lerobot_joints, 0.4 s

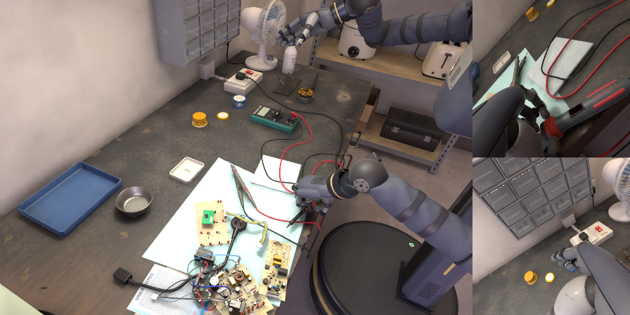R joints 61 27 -54 123 27 -95 132, 554 -20 1066, 43 70 -58, 75 -63 -20, 96, tips 15 -12 123, 21 106 124, 4 106 125, -13 107 122, -28 104 102. L joints -32 26 12 136 31 -67 -2, 329 289 765, 0 0 -100, -97 22 0, 15, tips 16 -27 106, 17 -69 107, 6 -45 63, -10 -41 56, -22 -41 51. Torso joints 664. Camera 269 852 1383, 34 -68 -65, -88 -48 4
{"right_j1.pos": 61.4, "right_j2.pos": 26.6, "right_j3.pos": -53.9, "right_j4.pos": 122.9, "right_j5.pos": 27.3, "right_j6.pos": -95.3, "right_j7.pos": 131.8, "right_grip.pos": 100, "right_thumb_x.pos": 14.9, "right_thumb_y.pos": -12.0, "right_thumb_z.pos": 123.1, "right_index_x.pos": 21.1, "right_index_y.pos": 105.6, "right_index_z.pos": 124.2, "right_middle_x.pos": 3.9, "right_middle_y.pos": 106.3, "right_middle_z.pos": 125.3, "right_ring_x.pos": -12.6, "right_ring_y.pos": 106.7, "right_ring_z.pos": 121.6, "right_little_x.pos": -28.2, "right_little_y.pos": 104.3, "right_little_z.pos": 102.2, "left_j1.pos": -32.4, "left_j2.pos": 26.0, "left_j3.pos": 12.3, "left_j4.pos": 135.8, "left_j5.pos": 30.6, "left_j6.pos": -66.5, "left_j7.pos": -2.3, "left_grip.pos": 16, "left_thumb_x.pos": 16.5, "left_thumb_y.pos": -26.8, "left_thumb_z.pos": 105.9, "left_index_x.pos": 17.1, "left_index_y.pos": -69.1, "left_index_z.pos": 107.2, "left_middle_x.pos": 6.2, "left_middle_y.pos": -44.9, "left_middle_z.pos": 63.4, "left_ring_x.pos": -9.7, "left_ring_y.pos": -41.5, "left_ring_z.pos": 56.1, "left_little_x.pos": -21.6, "left_little_y.pos": -41.4, "left_little_z.pos": 50.9, "t1.pos": 663.9}

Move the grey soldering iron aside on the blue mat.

{"right_j1.pos": 61.4, "right_j2.pos": 26.6, "right_j3.pos": -53.9, "right_j4.pos": 122.9, "right_j5.pos": 27.3, "right_j6.pos": -95.3, "right_j7.pos": 131.8, "right_grip.pos": 100, "right_thumb_x.pos": 14.9, "right_thumb_y.pos": -12.0, "right_thumb_z.pos": 123.1, "right_index_x.pos": 21.1, "right_index_y.pos": 105.6, "right_index_z.pos": 124.2, "right_middle_x.pos": 3.9, "right_middle_y.pos": 106.3, "right_middle_z.pos": 125.3, "right_ring_x.pos": -12.6, "right_ring_y.pos": 106.7, "right_ring_z.pos": 121.6, "right_little_x.pos": -28.2, "right_little_y.pos": 104.3, "right_little_z.pos": 102.2, "left_j1.pos": -32.2, "left_j2.pos": 25.7, "left_j3.pos": 11.7, "left_j4.pos": 136.0, "left_j5.pos": 29.9, "left_j6.pos": -66.7, "left_j7.pos": -2.1, "left_grip.pos": 16, "left_thumb_x.pos": 16.1, "left_thumb_y.pos": -25.8, "left_thumb_z.pos": 106.0, "left_index_x.pos": 17.1, "left_index_y.pos": -69.6, "left_index_z.pos": 107.2, "left_middle_x.pos": 6.2, "left_middle_y.pos": -45.0, "left_middle_z.pos": 63.4, "left_ring_x.pos": -10.6, "left_ring_y.pos": -43.0, "left_ring_z.pos": 55.5, "left_little_x.pos": -21.5, "left_little_y.pos": -42.1, "left_little_z.pos": 51.2, "t1.pos": 663.9}
